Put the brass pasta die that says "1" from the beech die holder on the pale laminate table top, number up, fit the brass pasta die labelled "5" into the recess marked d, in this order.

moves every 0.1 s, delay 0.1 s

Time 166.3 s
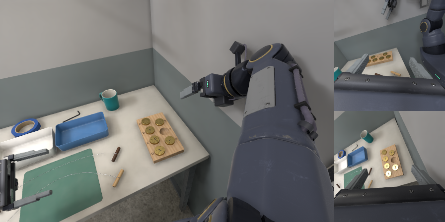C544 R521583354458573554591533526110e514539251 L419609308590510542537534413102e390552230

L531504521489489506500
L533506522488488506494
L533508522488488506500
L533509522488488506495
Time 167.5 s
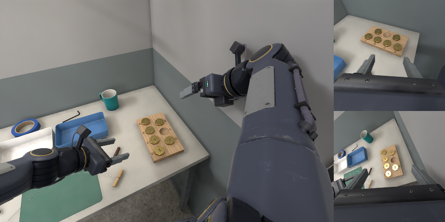C544 R521583354458573554591533526110e514539251 L459625336553559561573505432071e405543241

L528520517490490505495e541493533
L529521517489490506500e552493532
R501499499 L528522517490489506495
L529524517489488505500
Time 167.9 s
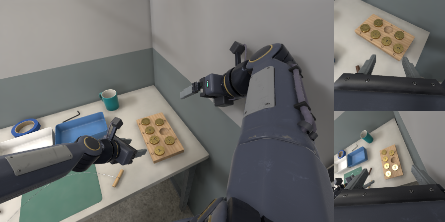C544 R521583354458573554591533526110e514539251 L471634345539572557582501443061e422540255

L530526517488488505497
L531526518489489506500
L527523516491490506500
L521518511492492504500
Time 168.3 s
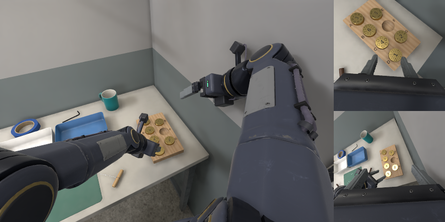C544 R521583354458573554591533526110e513539251 L483646352524584549590499457058e455543266

L515513507494494503500
L508507503
L502502500500499501497
L499500499500500500497
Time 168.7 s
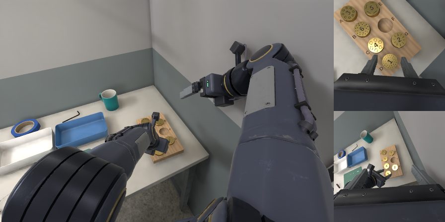C544 R521583354458573554591533526110e513539251 L489651356517588545593500464058e472550269

L500499499
hold
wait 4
L499499498
hold
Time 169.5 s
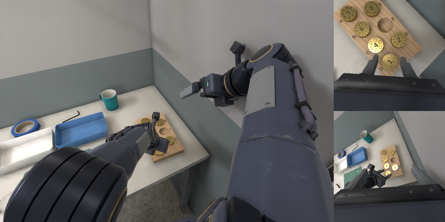C544 R521583354458573554591533526110e514539251 L489651356517588544593500464055e472550269

L499499498
hold
hold
L502505499
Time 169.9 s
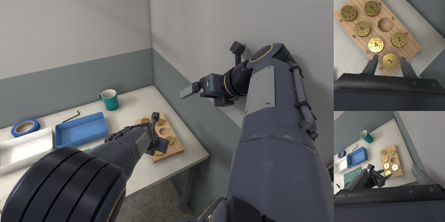C544 R521583354458573554591533526110e514539251 L489650355517588544593500464055e472550269

L503511499
L502513499
L500510499
L500505499
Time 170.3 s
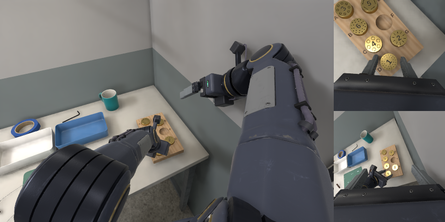C544 R521583354458573554591533526110e513539251 L490655355517588544593500464055e473551271

L500501499
hold
L500499499500500500460
L500499499500500500460
L500499499500500500460
hold
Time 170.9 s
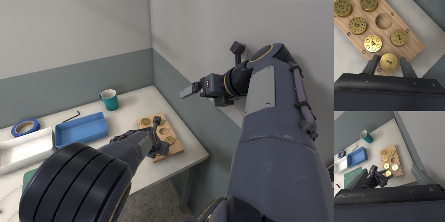C544 R521583354458573554591533526110e513539251 L490656355517588544593500464055e473552271

hold
L500500499500500500460
L500500499500500500490
L500500499501500500490
L499500499501500500490
